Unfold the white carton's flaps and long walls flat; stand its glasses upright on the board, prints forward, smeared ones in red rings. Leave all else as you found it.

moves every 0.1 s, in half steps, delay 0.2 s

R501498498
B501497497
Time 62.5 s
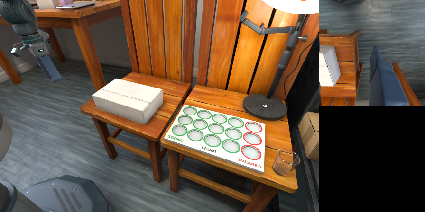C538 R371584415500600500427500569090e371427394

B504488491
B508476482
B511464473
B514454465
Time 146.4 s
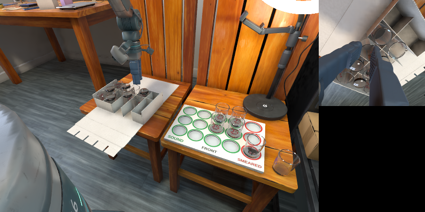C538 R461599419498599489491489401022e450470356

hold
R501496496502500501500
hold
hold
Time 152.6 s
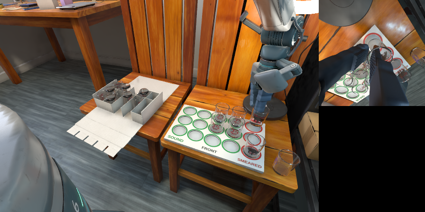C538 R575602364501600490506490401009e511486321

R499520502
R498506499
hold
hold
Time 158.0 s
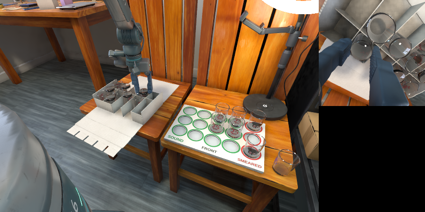C538 R464608412499600500400499509041e452468355

R498400495501494496500
R494400487503484493500
R483426470507456481500
R473460453514432473500
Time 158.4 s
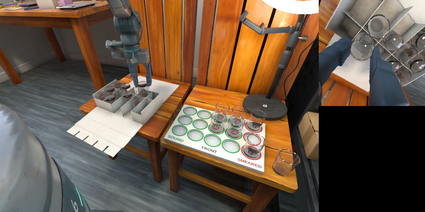C538 R464598412500600501400500509041e451457353

R463488450517432478500
R464496454516444491500
R466502453515452499500
R452506435522462515500
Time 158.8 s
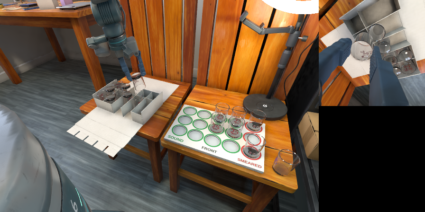C538 R459585404512598513406516469041e444440347

R435508418527474530500
R437508418528470538500
R440508428527456542500
R443508436527446549500
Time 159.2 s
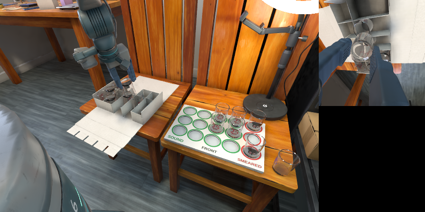C538 R450587392498595531417516447041e446435344

R442510433529446558500
R450524434529454560500
R472554451521470542500
R493578472511484521500
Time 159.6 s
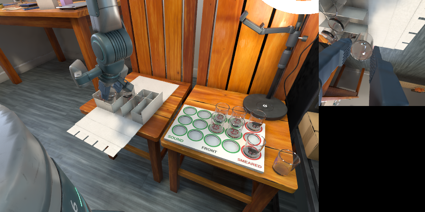C538 R437589378455580540437504422041e463443343

R508582486505494508500
R517570489
R519552488
R522538487
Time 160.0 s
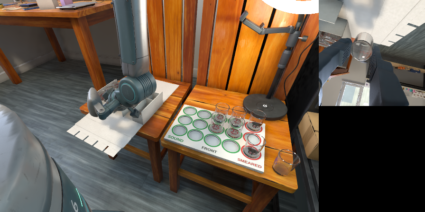C538 R434603371433563539450500414041e478467346

R523534485
R519528488
R512514492
R505502498499500497518
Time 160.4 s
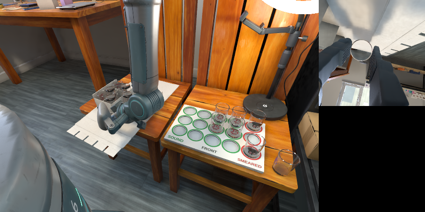C538 R439613368433563539449500414041e483477344

R501498498
hold
hold
hold
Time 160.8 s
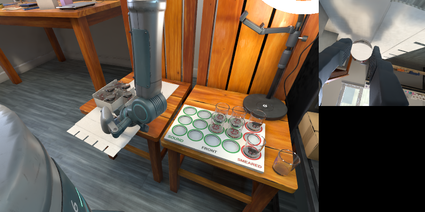C538 R440615367434564539449500414040e484479344

hold
hold
hold
hold
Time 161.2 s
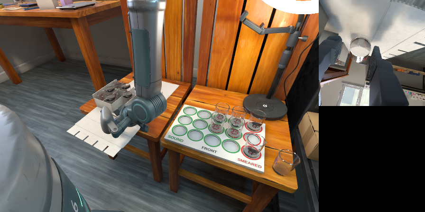C538 R440615367434564539449500414059e484479344

R491500501485500477500
R483504504471500453500
R481502506463500435500
R486502503461500428500
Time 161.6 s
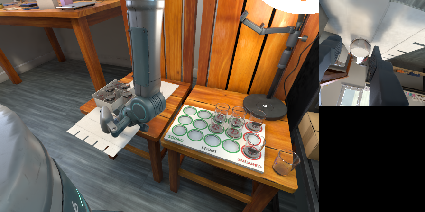C538 R440615367437569536449499414059e481476345

R490500503462494424500
R493500502464488425500
R492498503463490428500
R492496503462494430500
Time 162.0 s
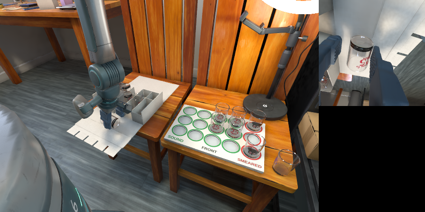C538 R437617369480597513450501413059e449459354

R495496502460498431500
R493496502458502431500
R493494502458500431500
R495492502460496429500
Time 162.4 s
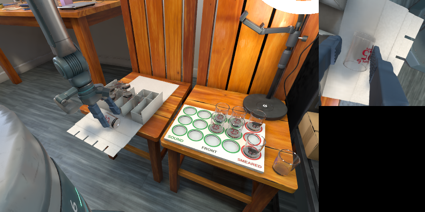C538 R435616370529595486455500411059e419463356

R495492502465498433500
R494494504471502440500
R495494502480506452500
R496494500487508465500
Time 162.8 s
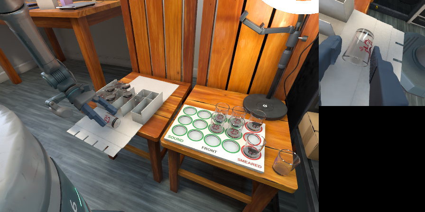C538 R434615370568563462454497411059e401489355

R498496499493506480500
hold
R501498498501498498500
hold
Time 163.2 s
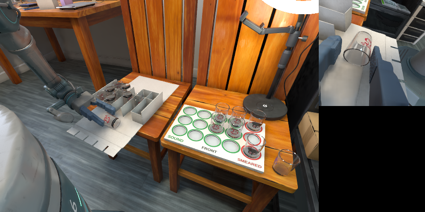C538 R433615371579539453449499414059e398510351

hold
hold
hold
R500500500
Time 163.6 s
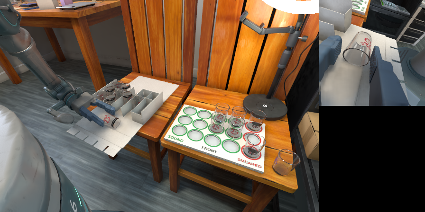C538 R433615370580538453449500414059e398511351

R502500501
hold
hold
hold
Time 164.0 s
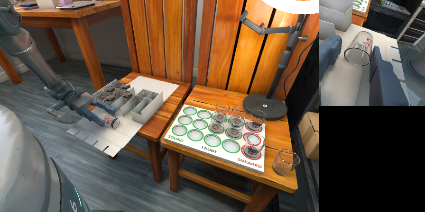C538 R433615371580538453450500414059e398511351

R496498500501506498500
R490500503499510497484
hold
hold
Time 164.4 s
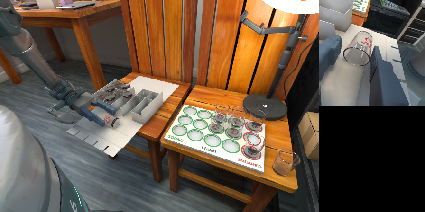C538 R433615371579538452448500414059e399512351

hold
hold
hold
R501496498500500500494
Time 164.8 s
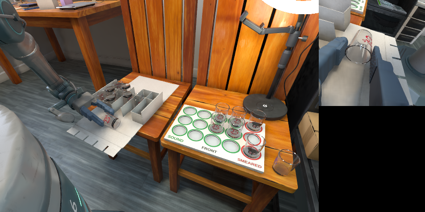C538 R432615371578537450446500416048e399515350

hold
hold
R498498499
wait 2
R501462498
